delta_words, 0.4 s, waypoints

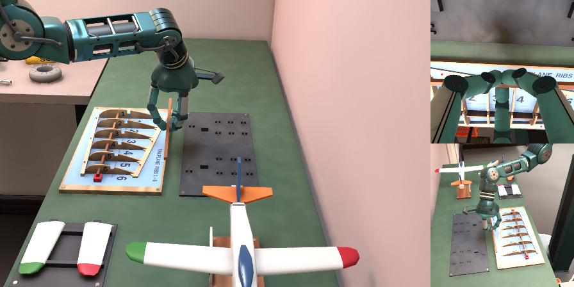R -77 541 1051, -8 100 1, -45 -2 -89, 3, tips 0 -8 151, 6 4 152, -12 7 153. Base. Camera 598, 2 49 87, 100 -4 0

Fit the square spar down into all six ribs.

R left 88 down 1 near 3 tipaway 1 cw 1 tipleft 1 close 3t500511494i484491489m521488487 B500500500
